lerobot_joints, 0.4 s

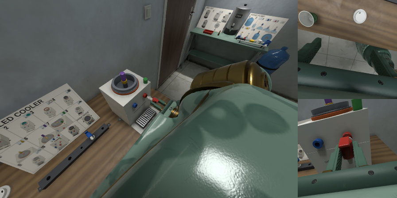R joints -40 66 -36 123 -72 -84 157, 267 -342 200, 100 -1 0, -1 -100 1, 25. L joints 40 100 -33 130 130 -104 67, 301 415 347, 1 0 -100, 0 -100 0, 110. Torso joints 403. Base. Camera 89 -59 671, 36 -47 -80, -79 -61 0
{"right_j1.pos": -39.6, "right_j2.pos": 66.5, "right_j3.pos": -35.6, "right_j4.pos": 122.9, "right_j5.pos": -72.5, "right_j6.pos": -84.4, "right_j7.pos": 156.8, "right_grip.pos": 22, "left_j1.pos": 39.6, "left_j2.pos": 100.0, "left_j3.pos": -33.3, "left_j4.pos": 129.8, "left_j5.pos": 130.4, "left_j6.pos": -104.2, "left_j7.pos": 66.6, "left_grip.pos": 100, "t1.pos": 402.7, "forward.pos": 0.0, "left.pos": 0.0, "turn_left.pos": 0.0}

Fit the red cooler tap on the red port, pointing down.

{"right_j1.pos": -37.8, "right_j2.pos": 65.4, "right_j3.pos": -35.5, "right_j4.pos": 122.6, "right_j5.pos": -72.1, "right_j6.pos": -82.9, "right_j7.pos": 155.7, "right_grip.pos": 0, "left_j1.pos": 39.6, "left_j2.pos": 100.0, "left_j3.pos": -33.2, "left_j4.pos": 129.8, "left_j5.pos": 130.4, "left_j6.pos": -104.2, "left_j7.pos": 66.7, "left_grip.pos": 100, "t1.pos": 402.7, "forward.pos": 0.1, "left.pos": -0.1, "turn_left.pos": 0.0}
